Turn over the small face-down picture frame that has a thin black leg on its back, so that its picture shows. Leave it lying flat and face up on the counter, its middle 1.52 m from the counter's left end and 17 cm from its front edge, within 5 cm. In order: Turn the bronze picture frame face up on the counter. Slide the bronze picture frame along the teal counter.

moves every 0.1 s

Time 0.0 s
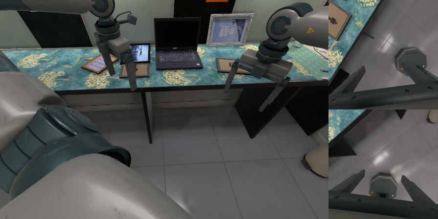C550 R575594348500600500574500433128e616518274 L459587368500600500574500433128e379510338 E542550

R500499498 L500499498
E511497
E536489
E567479
E590472
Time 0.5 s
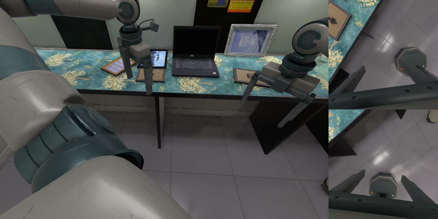C548 R588595338500600500566500425128e620519259 L474588371500600500566500425128e392511351 E549548

E593471
E573478
hold
hold
hold
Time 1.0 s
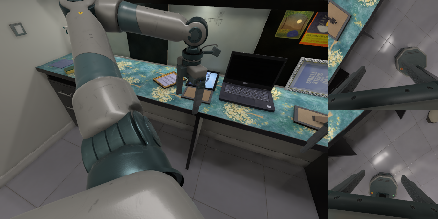C542 R619597299500600500536500407128e622521214 L524590369500600500536500407128e440513379 E569541

hold
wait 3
L502503510503502500460
L505508523507505500460
L510515540512509499460
L514519553516512499461
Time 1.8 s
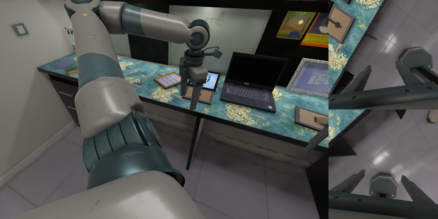C542 R619597299500600500536500407128e622521214 L526593377500600506531506405086e442514381 E569541

L516521561519513499500
L517520564520514499500
L518519563520514499500
L518518563520514499500
L518518563520514498500
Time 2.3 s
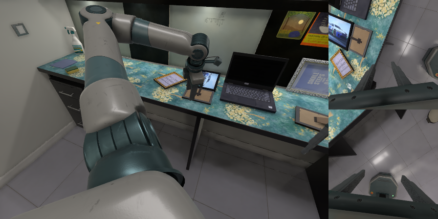C542 R619597299500600500536500407128e621521214 L534602404505594533511532406056e447522385 E569541

L517518564520515498500
L518519563520515498500
L518519563520514499500
L519521562520514499500
L518522562520514499500
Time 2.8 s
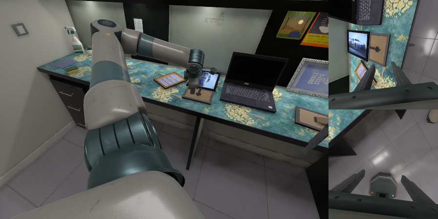C542 R619597299500600500536500407128e622521214 L541610430515583554494555417056e449533388 E569541

L518524560520514498500
L518526558519514498500
L518528557519514498500
L517529554518513499500
L514526545516511499500
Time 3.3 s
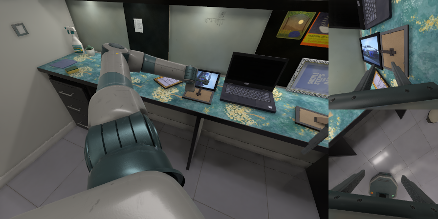C542 R619597299500600500536500407128e622521214 L550623459531564571479577440056e451553390 E569541

L511520533512508499500
L506511518508505499500
hold
L500499501
hold
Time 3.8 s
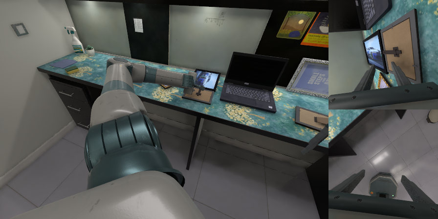C542 R619597299500600500536500407128e621521213 L553629468537556575475583450056e453564389 E569541

hold
hold
hold
L499497498
L498496497
hold
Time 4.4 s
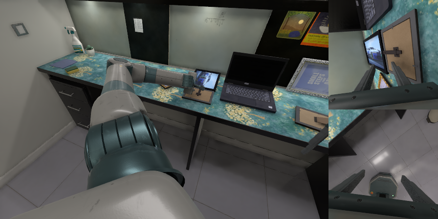C542 R619597299500600500536500407128e621521214 L553629468537555575475583450056e453564389 E569541

hold
hold
L499500498
L499508498
L499517498
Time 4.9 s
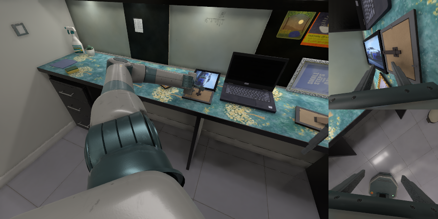C542 R619597299500600500536500407128e621521214 L553631467537555575475583450056e452564389 E569541

L499520499
L499516498
L494508489
L489506476
L481504460
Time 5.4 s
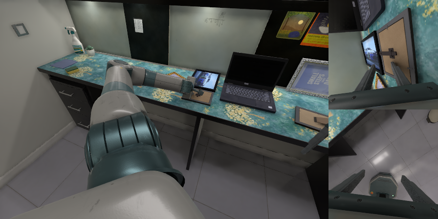C542 R619597299500600500536500407128e622521214 L552634464537554575476584451054e452566389 E569541

L476504448
L473504440
L473504438
L475503444
L479503454
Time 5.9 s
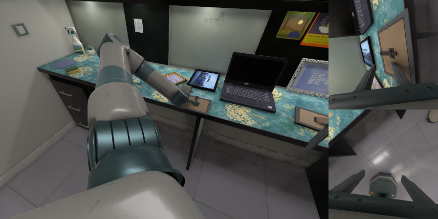C541 R619597299500600500536500407128e621521214 L542634440537554576476584452055e452543390 E569541

L485503470
hold
hold
hold
L498497498
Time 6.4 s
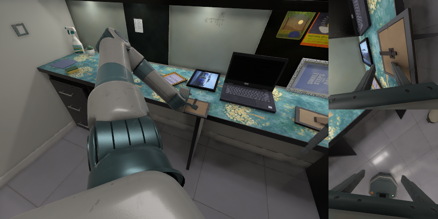C542 R619597299500600500536500407128e621521214 L539634435537554575476584451055e452539390 E569541

L497492495500499500500
L497489482505499498500
L498489466512498495500
L498490454517498492500
L498491450520497491500
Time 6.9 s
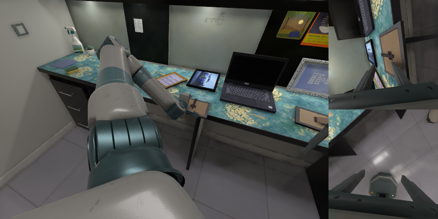C542 R619597299500600500536500407128e621521214 L538631423539542582482591462056e451545390 E569541

L497491450520497490500
L497493452520497491500
L497504461519497491500
L498518472518498492500
L499532485516498493500
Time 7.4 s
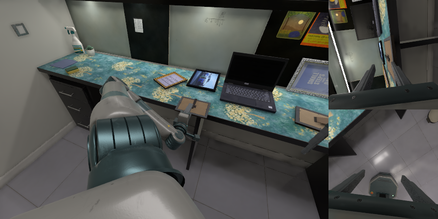C542 R619597299500600500536500407128e622521214 L538633407539513591495599488056e446582383 E569541

L500537495514499494500
L505530509510500496500
L509520521506501498500
L511508525
L509503522
